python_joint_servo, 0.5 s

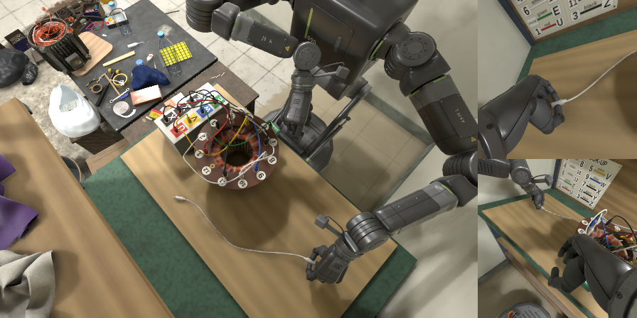R joints 105 6 -96 124 55 -71 115, 304 153 153, -12 32 -94, 94 34 0, 14, tips 18 27 107, 17 67 108, 6 43 74, -10 40 66, -22 39 60. L joints 68 70 -73 90 60 -49 57, 558 442 40, 9 -20 -97, -91 -41 0, 1, tips 18 -34 106, 19 -56 108, 7 -44 66, -10 -42 59, -22 -41 54. Torso joints 262. Base. Camera 687 294 832, -23 -29 -93, -74 67 -2
right.servo_j([1.839, 0.098, -1.678, 2.167, 0.953, -1.235, 2.015])
right.gripper.move(0.014)
right.move_thumb(0.018, 0.027, 0.107)
right.move_index(0.017, 0.067, 0.108)
right.move_middle(0.006, 0.043, 0.074)
right.move_ring(-0.010, 0.040, 0.066)
right.move_little(-0.022, 0.039, 0.060)
left.servo_j([1.192, 1.228, -1.278, 1.563, 1.044, -0.851, 0.986])
left.gripper.move(0.001)
left.move_thumb(0.018, -0.034, 0.106)
left.move_index(0.019, -0.056, 0.108)
left.move_middle(0.007, -0.044, 0.066)
left.move_ring(-0.010, -0.042, 0.059)
left.move_little(-0.022, -0.041, 0.054)
torso.move(0.262)
base.move(0.000, 0.000, 0.000)

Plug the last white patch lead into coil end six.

right.servo_j([1.840, 0.097, -1.676, 2.165, 0.958, -1.236, 2.013])
right.move_little(-0.021, 0.039, 0.060)
left.servo_j([1.091, 1.434, -1.283, 2.000, 0.774, -1.047, 1.463])
left.gripper.move(0.000)
left.move_thumb(0.019, -0.039, 0.104)
left.move_index(0.020, -0.050, 0.104)
left.move_middle(0.007, -0.044, 0.064)
left.move_ring(-0.010, -0.043, 0.056)
left.move_little(-0.022, -0.042, 0.051)
